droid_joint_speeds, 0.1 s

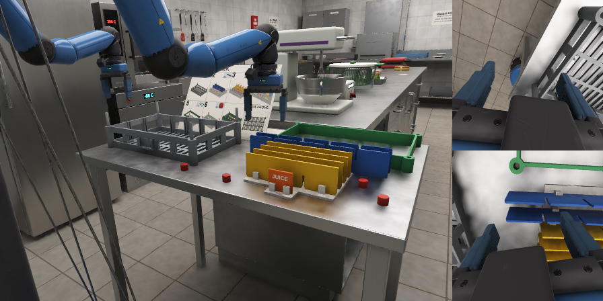R joints 30 15 89 0 -103 -28, 467 -437 131, 0 0 -100, -2 -100 0, 94. L joints -2 28 76 0 -104 2, 600 199 171, 0 0 -100, 0 -100 0, 94. Torso joints 845. Base. Camera -433 -648 327, 89 34 -31, 34 -94 -5

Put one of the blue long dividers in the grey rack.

[0.25, 0.06, -0.12, -0.01, 0.05, 0.98, 0.43, 0.01, 0.01, -0.02, 0.00, 0.01, -0.01, 0.00, 0.000, 0.000, 0.000, 0.00]
